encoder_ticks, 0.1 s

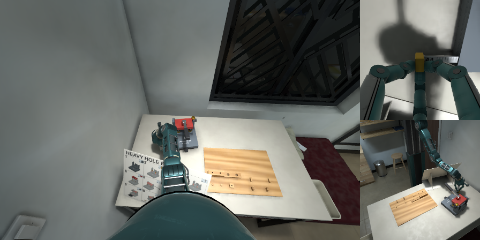R joints -11 30 54 36 -64 109, 565 155 52, 5 -2 -100, -33 -94 0, 8, tips 0 -16 152, 12 7 152, -5 3 152. Torso joints 785. Base. Head 4 50. Camera 104 8 876, 64 4 -77, 7 -100 0
1919,2391,2665,2461,1321,3292,8,0,-16,152,12,7,152,-5,3,152,785,0,0,2048,2094,2618

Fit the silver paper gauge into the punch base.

1918,2393,2663,2460,1321,3294,9,0,-17,152,13,8,152,-7,4,152,785,0,0,2048,2094,2618
